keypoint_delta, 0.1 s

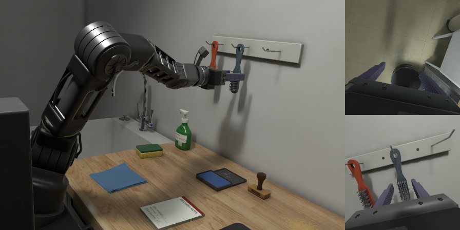R 228 139 1088, 81 2 59, 59 0 -81, 58. L -890 334 893, 0 100 0, 81 0 59, 110. Camera 492, 2 27 96, 100 -8 0

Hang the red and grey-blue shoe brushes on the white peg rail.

R478504484499500499499500499 L500500500500500500500500500
